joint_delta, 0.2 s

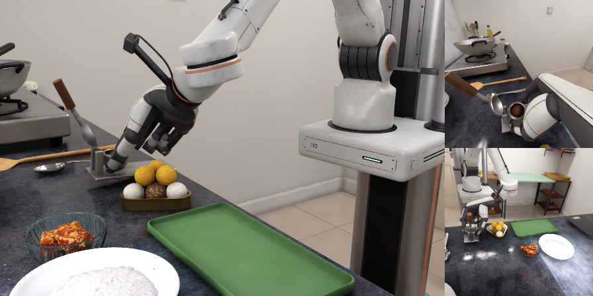R joints -8 37 92 -78 85 153, 695 -134 45, 47 -38 -79, -64 -77 -1, 20, tips 20 37 176, 21 96 178, 9 61 100, -14 57 90, -30 57 80. Torso joints 459. Camera 1132 618 309, -66 -70 -28, -73 69 0

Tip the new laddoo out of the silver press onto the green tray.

R496470491498533457485t505535489i505466489m500500496r500500496l501501497
